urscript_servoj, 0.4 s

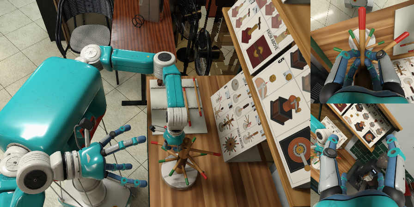R joints 80 74 -12 119 -94 72 -49, 422 -203 1489, 78 58 -24, 58 -81 -8, 126, tips 0 -73 123, 72 0 123, 0 72 123, -72 0 123. L joints 88 31 -67 84 91 -97 32, 475 64 1094, 0 2 -100, -77 63 1, 14, tips 0 14 123, 13 0 123, 0 -13 122, -15 0 122. Torso joints 526. Base. Camera 543 -461 2054, -17 59 -79, 95 31 2
servoj([1.3936, 1.2880, -0.2170, 2.0780, -1.6439, 1.2594, -0.8526]) # right
rq_move(0) # right
set_thumb([0.000, -0.073, 0.123]) # right
set_index([0.072, 0.000, 0.123]) # right
set_middle([0.000, 0.072, 0.123]) # right
set_ring([-0.072, 0.000, 0.123]) # right
servoj([1.5425, 0.5391, -1.1686, 1.4698, 1.5893, -1.6905, 0.5508]) # left
rq_move(227) # left
set_thumb([0.000, 0.014, 0.123]) # left
set_index([0.013, 0.000, 0.123]) # left
set_middle([0.000, -0.013, 0.122]) # left
set_ring([-0.015, 0.000, 0.122]) # left
set_torso([0.526])
set_base([0.000, 0.000, 0.0000])

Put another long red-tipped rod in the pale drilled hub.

rq_move(209) # left
set_thumb([0.000, 0.019, 0.123]) # left
set_index([0.018, 0.000, 0.123]) # left
set_middle([0.000, -0.018, 0.123]) # left
set_ring([-0.019, 0.000, 0.123]) # left
